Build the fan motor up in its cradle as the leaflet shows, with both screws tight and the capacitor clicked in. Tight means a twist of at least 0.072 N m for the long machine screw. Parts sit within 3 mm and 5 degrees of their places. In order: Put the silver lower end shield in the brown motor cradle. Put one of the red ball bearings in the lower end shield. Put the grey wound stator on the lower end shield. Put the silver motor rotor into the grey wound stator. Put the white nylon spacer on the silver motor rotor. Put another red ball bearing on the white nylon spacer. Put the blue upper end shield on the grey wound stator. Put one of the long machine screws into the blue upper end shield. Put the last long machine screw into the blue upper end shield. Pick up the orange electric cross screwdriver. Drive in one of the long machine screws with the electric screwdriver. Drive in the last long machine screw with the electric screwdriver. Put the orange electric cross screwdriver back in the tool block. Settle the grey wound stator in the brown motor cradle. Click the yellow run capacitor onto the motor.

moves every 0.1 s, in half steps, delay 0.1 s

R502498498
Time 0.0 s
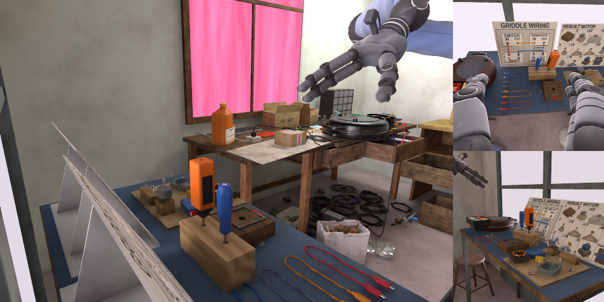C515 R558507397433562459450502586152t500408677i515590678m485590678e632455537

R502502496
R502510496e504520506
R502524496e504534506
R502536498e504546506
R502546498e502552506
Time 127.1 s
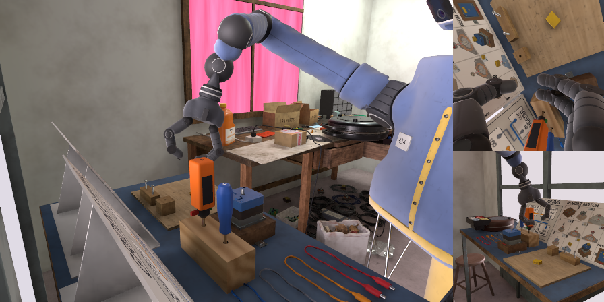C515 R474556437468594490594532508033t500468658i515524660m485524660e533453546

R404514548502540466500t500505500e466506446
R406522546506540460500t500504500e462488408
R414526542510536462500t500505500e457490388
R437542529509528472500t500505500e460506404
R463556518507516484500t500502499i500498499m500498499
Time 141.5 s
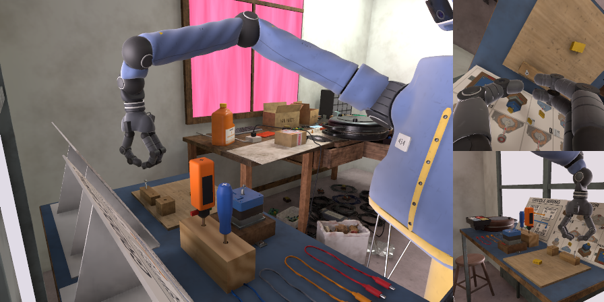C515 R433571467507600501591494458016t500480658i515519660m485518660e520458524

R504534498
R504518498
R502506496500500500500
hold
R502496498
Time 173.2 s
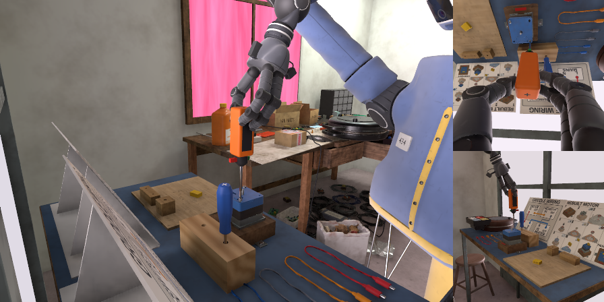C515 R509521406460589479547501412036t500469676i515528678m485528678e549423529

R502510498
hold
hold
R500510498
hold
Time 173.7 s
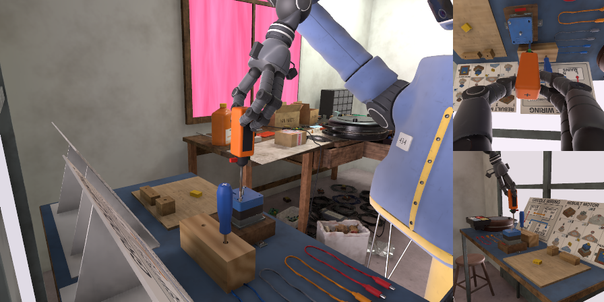C515 R510521406460589480547501411036t500469676i515528678m485528678e549423529

hold
hold
hold
R500510498
hold
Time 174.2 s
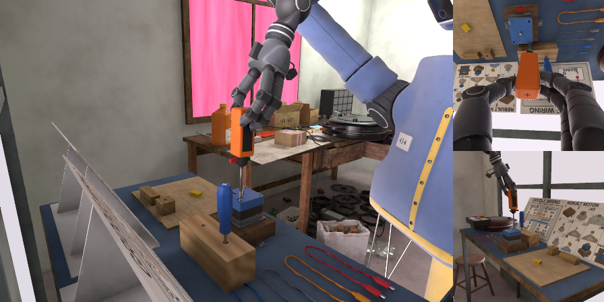C515 R510521406460589480547501411036t500469676i515528678m485528678e549424529

R502510498
hold
hold
hold
hold
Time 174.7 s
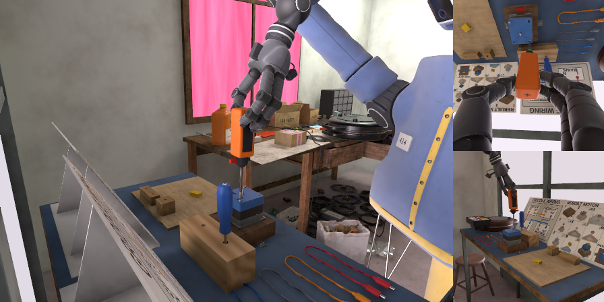C515 R510521406460589480547501411036t500469676i515528678m485528678e548424529

R502510498
hold
hold
R500510498
hold
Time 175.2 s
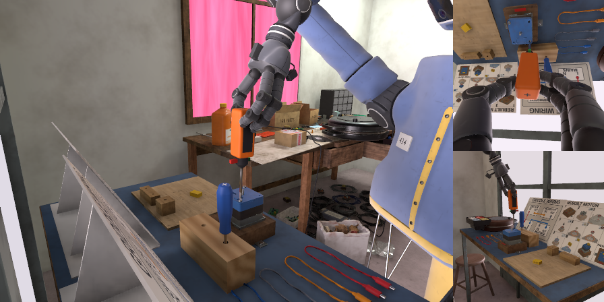C515 R510522406460589480547501411036t500469676i515528678m485528678e548424529

hold
hold
R502510502t500523492i500484496
hold
hold
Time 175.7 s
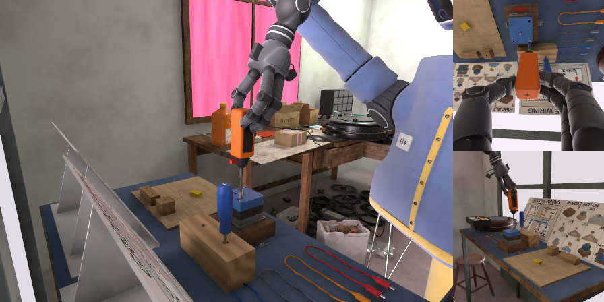C515 R510522406460589479548501412036t500469676i515527677m485529678e548424529

hold
hold
hold
hold
hold
hold
hold
hold
hold
R500510498
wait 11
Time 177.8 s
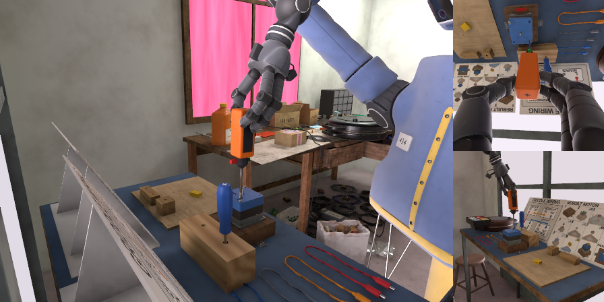C515 R510522406460589479548501412036t500469676i515527677m485528678e548424529

hold
hold
hold
hold
hold
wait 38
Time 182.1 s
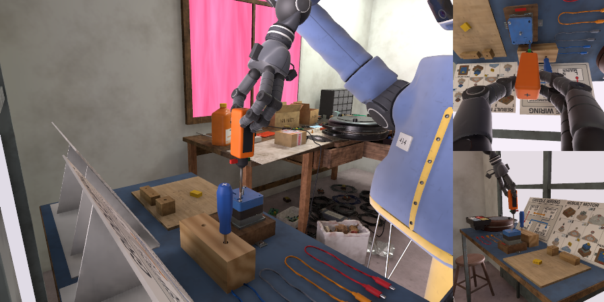C515 R510522406460589479547501412036t500470676i515527678m485528678e548424529

hold
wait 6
R500504498
R500498498
R502492498
R502486498e508496506
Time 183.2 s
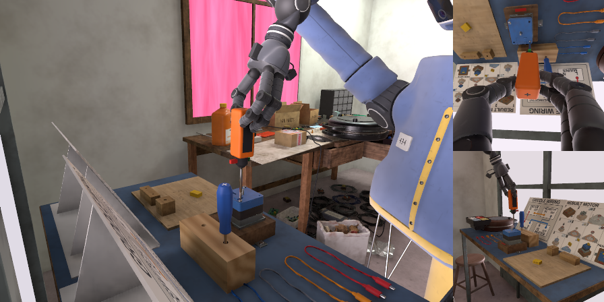C515 R509521406460589480547501412036t500470676i515528678m485528678e548424529

R502478498e512492509
R504472498
R506476498
hold
hold
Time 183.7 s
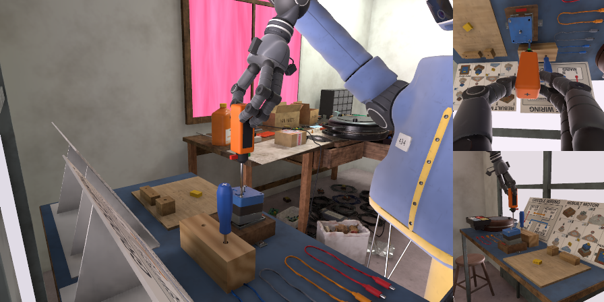C515 R509519406460590480547501412036t500469676i515527678m485528678e550423529

hold
hold
hold
hold
R506490500
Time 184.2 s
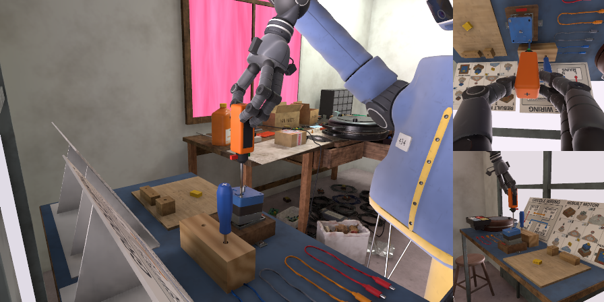C515 R509519406461590479548501412036t500469677i515527678m485528678e550423529

R508490500
R510492502
R510492502
R510492502
R510492502
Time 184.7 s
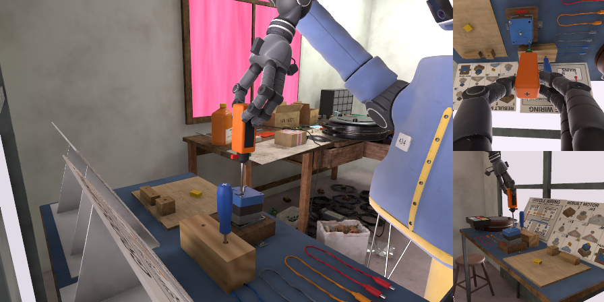C515 R511519407460589479548501412036t500469677i515527678m485528678e551423530

hold
hold
R504488498
hold
hold
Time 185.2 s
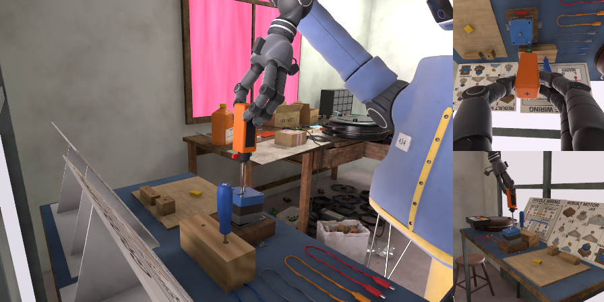C515 R511519408460589479548501412036t500469677i515527678m485528678e551423531

R502492496
R500494496
R500496496
R498496496500504500500
R500496496
R502496496500502500500
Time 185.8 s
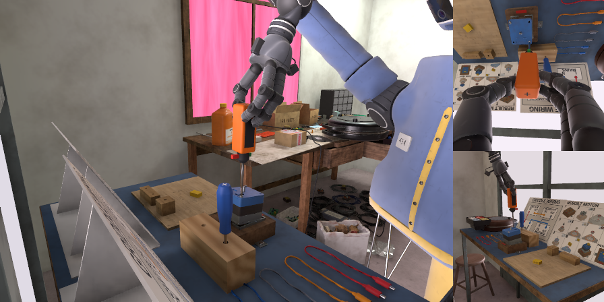C515 R510519407460589479547501412036t500469676i515527678m485528678e550423530

R504494498500500500500
hold
hold
R502494498500500500500
hold
